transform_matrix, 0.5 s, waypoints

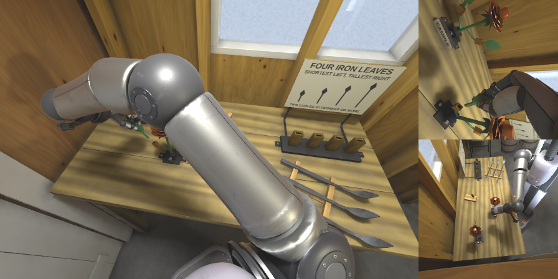R 550 -29 1030, -25 -33 -91, 78 -63 1, 0, tips 12 31 104, 19 41 105, 5 44 105, -8 36 47. Base. Head -31 53. Camera 115 -38 1442, 52 -31 -80, -51 -86 0
matrix: 0.578 0.776 -0.252 0.550 0.703 -0.630 -0.330 -0.029 -0.415 0.013 -0.910 1.030; gripper: 0.000; thumb: 0.012 0.031 0.104; index: 0.019 0.041 0.105; middle: 0.005 0.044 0.105; ring: -0.008 0.036 0.047
base: 0.000 0.000 0.000
head: -0.534 0.919

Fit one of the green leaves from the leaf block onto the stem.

matrix: 0.579 0.775 -0.253 0.549 0.702 -0.631 -0.330 -0.029 -0.415 0.014 -0.910 1.027; thumb: 0.015 0.044 0.100; index: 0.018 0.039 0.103; middle: 0.004 0.040 0.102; ring: -0.008 0.034 0.049
